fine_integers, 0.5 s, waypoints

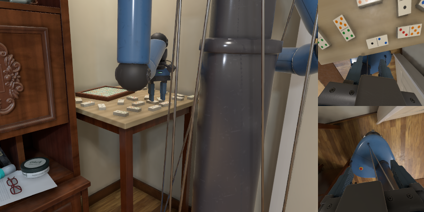R 153 -211 799, 0 0 -100, -76 -65 0, 94. L 318 116 845, 0 0 -100, 28 -96 0, 41. Base. Camera -658 281 1078, 95 -17 -26, -17 -99 2
15302,-21085,79949,-28508,13192,35,9400,31790,11605,84544,31086,4502,-30,4143,0,0,0

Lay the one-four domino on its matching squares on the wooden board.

15285,-21067,79941,-28509,13195,27,9400,29679,25585,82964,28375,13430,26,4143,-2,-4,-5
